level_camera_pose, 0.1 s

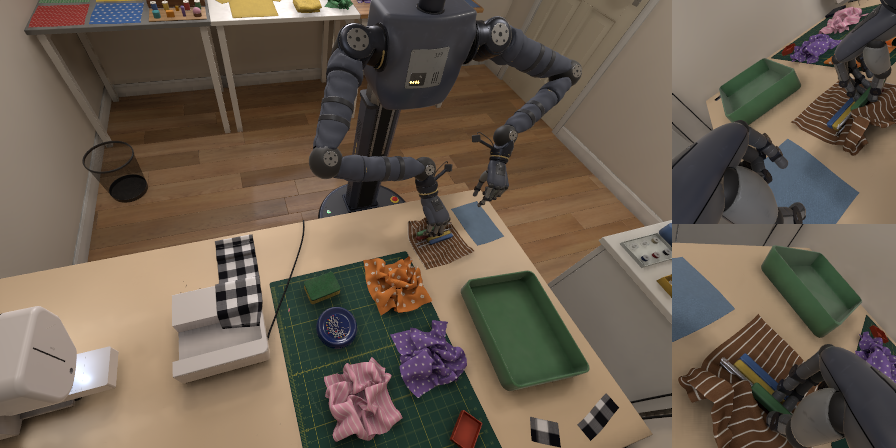R 395 889 641, 2 100 -3, 55 -4 -84, 8, tips 16 34 125, 21 58 126, 4 56 125, -13 53 122, -28 52 109. L 565 849 751, -20 96 -17, 2 18 98, 25, tips 15 -19 124, 15 -75 125, 6 -43 74, -10 -40 66, -22 -39 60. Base. Camera 1677, 6 81 58, 100 -8 0
R599722410502600497555496416008t500500500i500500500m500500500r500500500l500500500 L641712438480596483502518598025t500500500i500500500m500500500r500500500l500500500 B500500500

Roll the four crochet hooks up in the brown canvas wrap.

R598722412502600497555497416000t500511497i500492497m500498499r500498499 Lm500500501l500500499
